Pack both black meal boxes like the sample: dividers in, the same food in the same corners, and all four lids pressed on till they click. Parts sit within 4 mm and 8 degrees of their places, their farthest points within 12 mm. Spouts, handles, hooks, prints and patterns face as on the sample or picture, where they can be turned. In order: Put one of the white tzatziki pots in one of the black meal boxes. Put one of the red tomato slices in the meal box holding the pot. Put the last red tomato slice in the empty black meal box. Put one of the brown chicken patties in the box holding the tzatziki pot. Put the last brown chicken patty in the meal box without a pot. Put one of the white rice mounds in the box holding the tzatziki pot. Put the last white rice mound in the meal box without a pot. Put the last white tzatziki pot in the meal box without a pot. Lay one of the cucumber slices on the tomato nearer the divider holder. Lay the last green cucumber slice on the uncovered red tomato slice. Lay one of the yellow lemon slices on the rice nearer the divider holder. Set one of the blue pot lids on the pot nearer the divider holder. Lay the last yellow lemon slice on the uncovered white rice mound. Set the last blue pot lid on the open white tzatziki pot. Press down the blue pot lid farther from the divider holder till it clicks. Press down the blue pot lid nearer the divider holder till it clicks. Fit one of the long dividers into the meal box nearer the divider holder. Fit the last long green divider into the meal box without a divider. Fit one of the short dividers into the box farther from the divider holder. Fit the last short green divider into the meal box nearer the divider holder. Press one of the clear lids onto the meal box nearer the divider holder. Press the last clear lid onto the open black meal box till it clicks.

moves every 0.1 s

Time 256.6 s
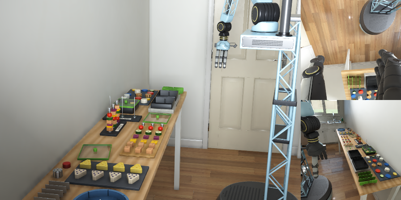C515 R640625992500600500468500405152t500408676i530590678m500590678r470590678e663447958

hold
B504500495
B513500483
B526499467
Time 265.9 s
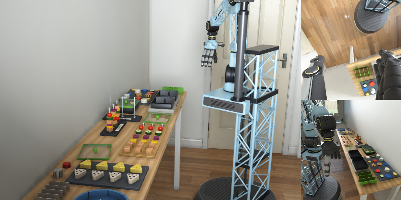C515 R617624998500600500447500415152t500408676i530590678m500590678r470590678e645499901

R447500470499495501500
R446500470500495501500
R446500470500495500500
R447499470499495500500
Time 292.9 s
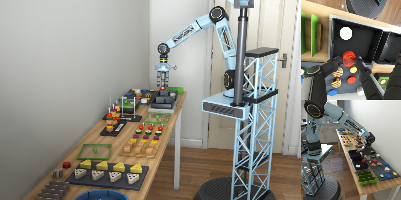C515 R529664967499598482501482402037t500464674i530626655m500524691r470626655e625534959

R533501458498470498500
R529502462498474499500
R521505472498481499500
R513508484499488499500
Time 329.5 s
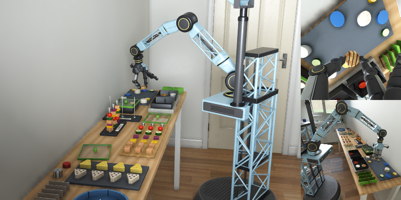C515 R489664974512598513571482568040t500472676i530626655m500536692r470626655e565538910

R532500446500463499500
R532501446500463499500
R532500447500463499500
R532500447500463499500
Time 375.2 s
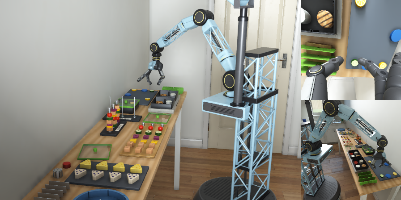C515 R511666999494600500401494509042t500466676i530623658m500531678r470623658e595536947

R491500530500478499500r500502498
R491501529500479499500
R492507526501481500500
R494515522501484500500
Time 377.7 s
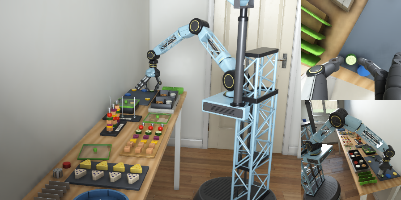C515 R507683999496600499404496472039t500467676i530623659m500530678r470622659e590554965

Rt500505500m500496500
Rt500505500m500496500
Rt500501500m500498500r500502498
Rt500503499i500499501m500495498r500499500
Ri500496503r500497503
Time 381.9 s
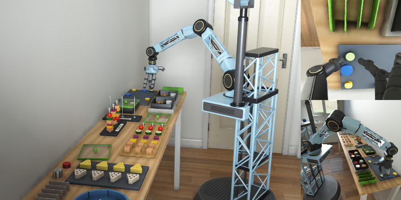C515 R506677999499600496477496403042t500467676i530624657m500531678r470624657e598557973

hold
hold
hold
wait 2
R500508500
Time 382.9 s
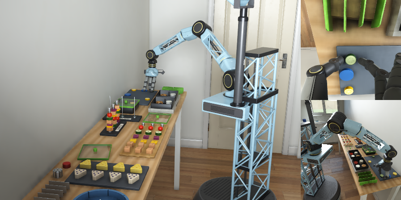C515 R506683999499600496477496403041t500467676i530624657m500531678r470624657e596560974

hold
R500501500
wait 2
R500501500
R500502500t500499500
R500502500500500500500
Rt500498501
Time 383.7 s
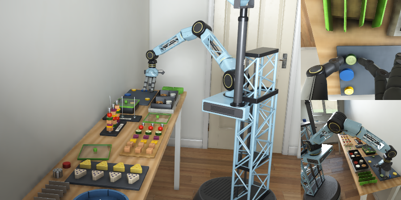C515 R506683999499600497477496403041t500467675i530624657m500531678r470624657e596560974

hold
hold
Rt500502500m500497500
Rt500504500m500496500
Rt500504500m500496500
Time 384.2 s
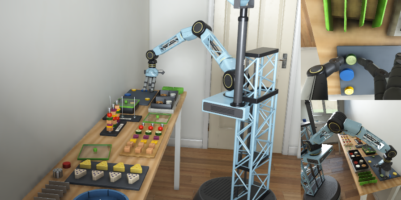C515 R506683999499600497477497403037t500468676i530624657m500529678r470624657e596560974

Rt500504500m500496500
Rt500504500m500496500
Rt500504500
Rt500502500i500499501r500499501
Rt500503499i500496504m500495498r500494505
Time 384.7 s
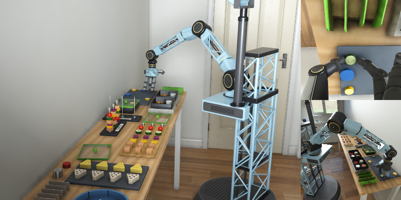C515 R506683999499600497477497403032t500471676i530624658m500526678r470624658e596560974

Ri500493506r500493506
Rt500504499i500493506m500494499r500492506
Ri500494505m500495499r500492506
Ri500496503r500492506
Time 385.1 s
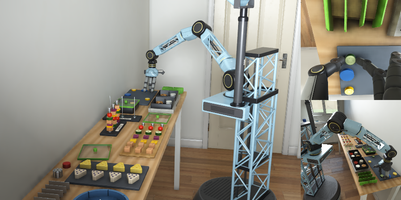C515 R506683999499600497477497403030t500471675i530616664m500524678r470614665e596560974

Rm500496499r500492505
R500499499r500493504
R500495499i500497502
R500491500
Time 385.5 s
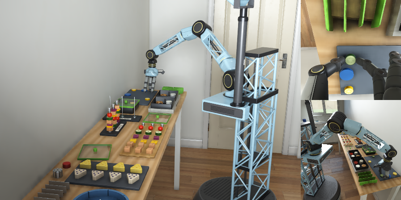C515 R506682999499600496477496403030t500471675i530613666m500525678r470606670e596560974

R500488500i500496502r500499501
R500490500
R500495500i500496502
R500499500i500495503
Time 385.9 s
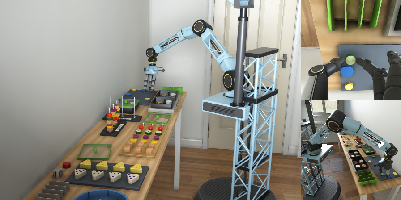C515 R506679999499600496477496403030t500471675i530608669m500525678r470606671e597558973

hold
hold
R500491500
R501482498500499500500
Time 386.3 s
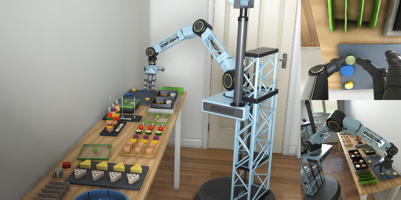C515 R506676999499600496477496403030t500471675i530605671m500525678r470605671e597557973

R505471491500497500500
R510467481499495500500
R518477464497490500500
R525492449495485500500
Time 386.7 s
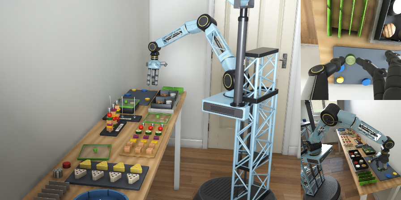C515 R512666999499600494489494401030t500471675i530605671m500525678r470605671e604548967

R529499443495484500500e528476487
R529500442495483500500
R529500442495483499500
R529501442494483499500
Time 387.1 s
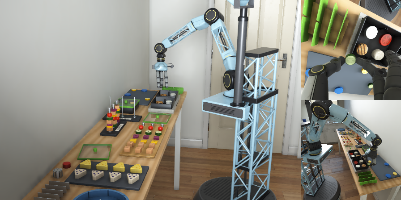C515 R525666985502599488514488402030t500471675i530605671m500525678r470605671e615537960

R529501441494483499500
R529501442495484498500
R527501445495485498500
R524501449495485498500
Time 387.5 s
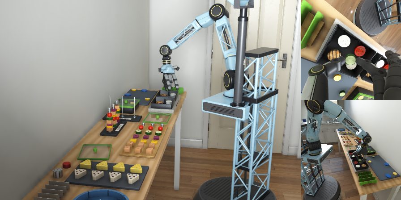C515 R538666960507598483536481409030t500471675i530605671m500525678r470605671e622529952

R518505464496489498500
R511508477497493499500
R505507490
R502502497
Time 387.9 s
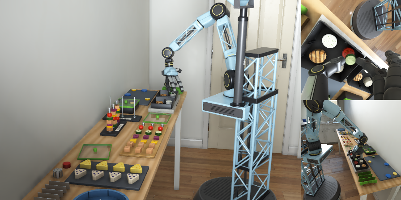C515 R542668952510598480544478413030t500471675i530605671m500525678r470605671e624528950

hold
hold
hold
hold
hold
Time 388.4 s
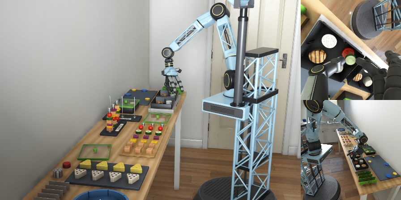C515 R542668951510597480544478413030t500471675i530605671m500525678r470605671e624528950

R500507500500502499500
R499514500500504499500
R499518500
R500517500500501500500
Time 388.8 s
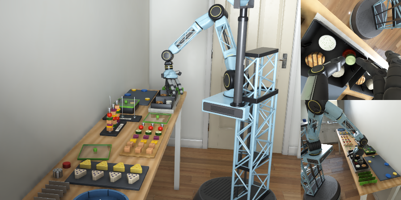C515 R542674951510597480541477412030t500471675i530605671m500525678r470605671e621530953

R500514500
R500510500
hold
hold
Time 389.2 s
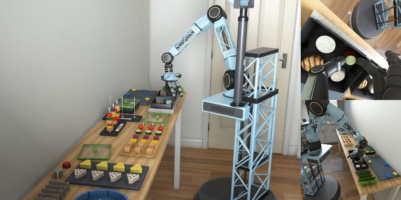C515 R542678951510597480541477411030t500472675i530605671m500525678r470605671e620532955

R500500500
hold
Rm500496499
Rt500501500m500499500
Rt500499500m500501500
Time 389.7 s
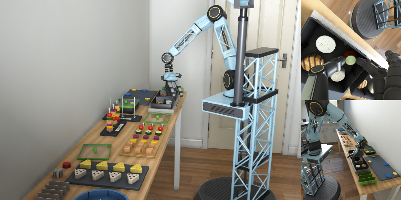C515 R542678951510597480541477411030t500472675i530605671m500525678r470605671e620532955

hold
Rt500499500m500501500
Rt500496500i500507496m500504500r500507496
Rt500495500i500513491m500506500r500513491
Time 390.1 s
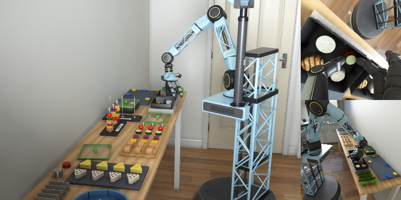C515 R542678951510597480541477411034t500470676i530607670m500527678r470607670e620532955

Rt500496500i500515490r500514490
Ri500511491r500511491
Ri500507494r500507494
hold
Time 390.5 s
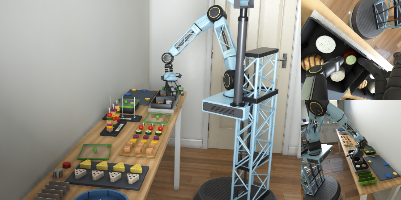C515 R542678951510597480541477411042t500466676i530622659m500532678r470622659e619532955

Ri500503498r500503498
hold
hold
R500489500
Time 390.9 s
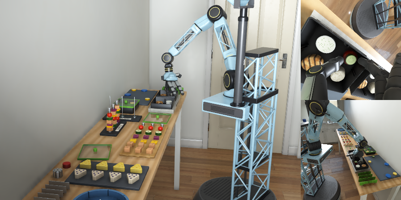C515 R542678951510597480541477411042t500466676i530625657m500532678r470625657e619532955

R498478500500499500500
R486471499501496501500
R471471497502491501500
R454482496503485501500
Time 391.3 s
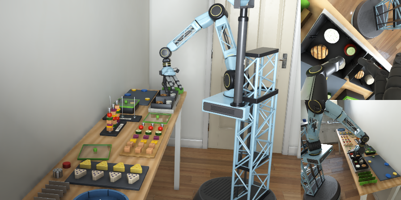C515 R536667951510598482547479414042t500466676i530625657m500532678r470625657e620529951

R442495494503482502500
R437502495503480503500
R437503494504480503500
R437502494504480504500
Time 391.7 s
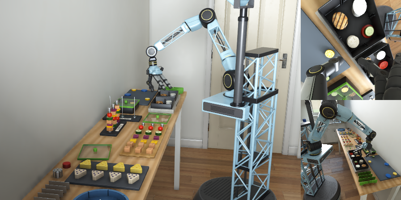C515 R509666949511599489570485431042t500466676i530625657m500532678r470625657e602539956

R436503494504480504500
R437503495504480505500
R438504495503481505500
R445512495502483505500
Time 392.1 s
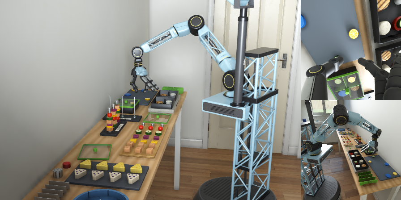C515 R482667947508600496589491454042t500466676i530625657m500532678r470625657e582552957

R456521497502486504500
R475524499502492503500
R491522500501497502500
R500513500
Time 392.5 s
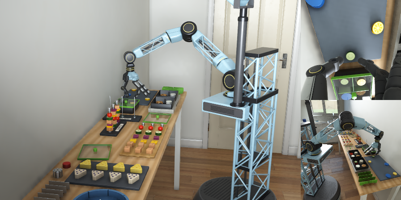C515 R469676946505600499594495467042t500466676i530625657m500532678r470625657e572562958

hold
R500500500
hold
hold
hold
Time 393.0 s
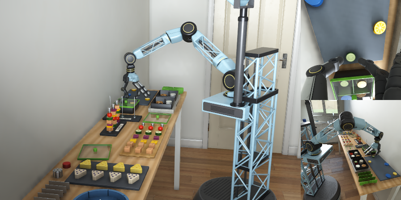C515 R469677946505600499594495467042t500466676i530625657m500532678r470625657e572562958

hold
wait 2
R500507499500500501500
R500514498
R501516498
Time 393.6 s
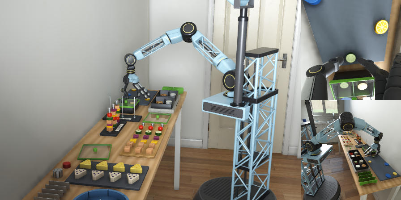C515 R469680945504600499594496467042t500466676i530625657m500532678r470625657e571563958

R501513499
R501507500
hold
hold
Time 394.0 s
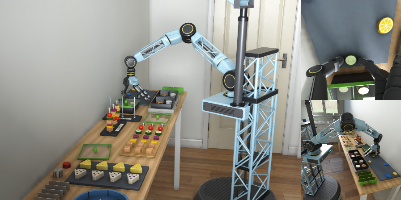C515 R469683945503600499594497467042t500466675i530625657m500532678r470625657e571564958

Rt500502501m500497500
Rt500504501m500495500
Rm500495500
Rt500505500m500495500
Rt500506500m500496500
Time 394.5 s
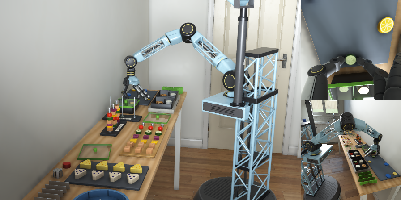C515 R469683945503600499594497467034t500469676i530625657m500527678r470625657e571563958

Rt500503499m500497499r500499500
Rt500504499i500496503m500494498r500496503
Ri500493506r500493506
Rt500504499i500493506r500492506
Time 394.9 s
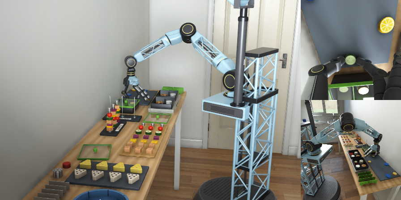C515 R469683945503600499594497467031t500471676i530621660m500525678r470621660e571564958

Ri500492506r500492506
Rt500504499r500492506
Rr500493505
Ri500495503r500492505
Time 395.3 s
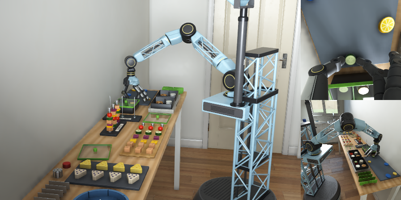C515 R469683945503600499594497467030t500471676i530613666m500525678r470611668e571564958

R500499500i500494503r500495503
R500495500
R500490500i500496502m500494499r500499501
R501487501
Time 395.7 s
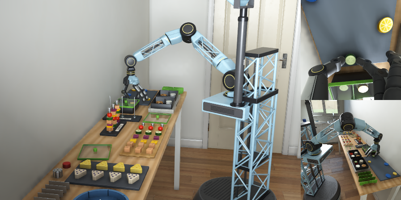C515 R469681945503600499594496467030t500471676i530606670m500525678r470606670e571563958

R501490500
hold
R499499500
hold
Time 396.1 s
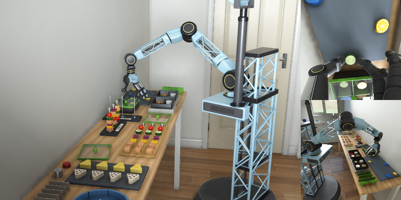C515 R469679945504600499594496467030t500471676i530605670m500524678r470606671e572562958

hold
R501491500
R502482499500501500500
R508472494499503500500e512486498
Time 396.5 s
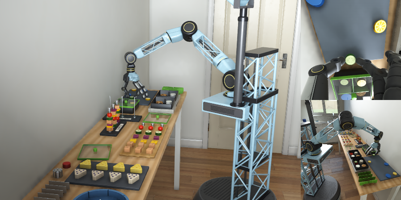C515 R470675945504600499594496466030t500471676i530605670m500524678r470606671e573560957

R516468488499506499500
R532478478499512497500
R545491468498517496500
R551499464497519496500
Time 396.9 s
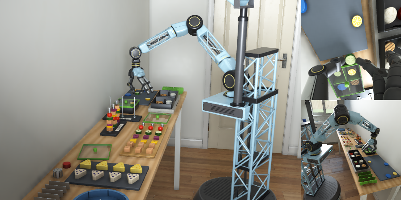C515 R482666935506600497587493451030t500471676i530605670m500524678r470606671e582548953

R553500464497520496500
R553500463497520496500
R552500463496520496500
R552500464495520496500
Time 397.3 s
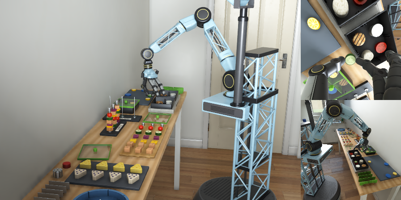C515 R506666919509599491568487428030t500471676i530605670m500524678r470606671e595534944

R552500465495520496500
R550501466495518497500
R545502469496516497500
R533505478496512498500
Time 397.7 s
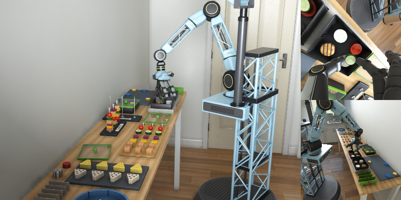C515 R527666905509598483545481413030t500471676i530605670m500524678r470606671e608523934

R520508486497508498500
R509506494
hold
hold
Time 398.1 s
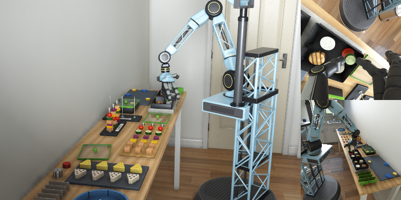C515 R533668901509598480538478410030t500471676i530605670m500524678r470606671e610522933

hold
hold
hold
hold
R499507500500501500500
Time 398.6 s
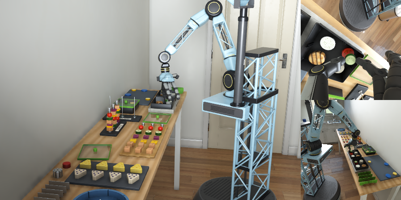C515 R533668901509597480538478410030t500471676i530605670m500524678r470606671e610522933

R498515500
R498518500
R500517500
R501514500500500501500
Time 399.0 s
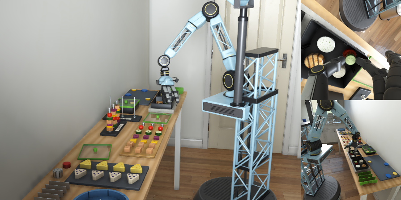C515 R532675901509597479537478410030t500471676i530605670m500524678r470606671e605526937

R500510500
hold
hold
hold
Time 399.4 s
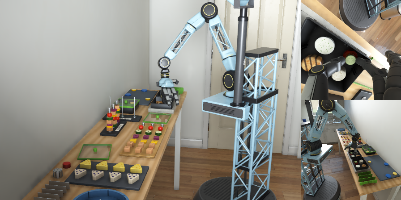C515 R532678901508597479537478410030t500471676i530605670m500525678r470606671e603527938

Rt500502500m500497499
Rt500501500m500499500
Rt500499500m500501500
hold
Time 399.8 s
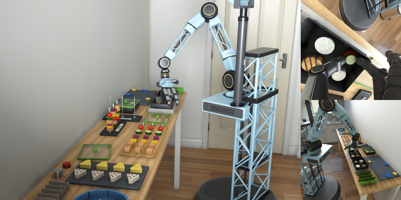C515 R532678901508598479537478410031t500471676i530605670m500525678r470606671e603527938

Rt500497500i500505497m500504500r500504497
Rt500495500i500511493m500506500r500511492
Ri500512492r500514490
Ri500511492r500512491
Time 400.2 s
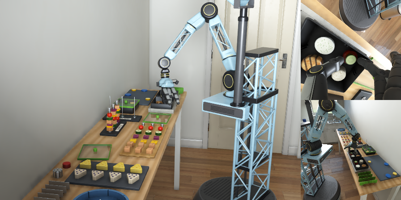C515 R532678901508598479537478410041t500467676i530616664m500530678r470618663e603527938

Rt500499500i500509493r500508494
Rm500501500r500505496
Ri500504497
Rr500501499
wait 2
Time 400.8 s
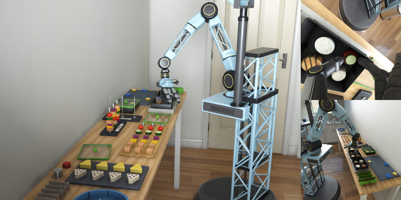C515 R532678901508598479537478410042t500466676i530625657m500532678r470624658e603527938

R500493500
R500485500
R501477500
R500473499
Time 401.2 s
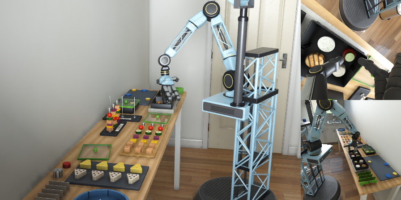C515 R532672901508598480537478410042t500466676i530625657m500532678r470624657e607524935

R500476500
R500483500
R500491500
hold
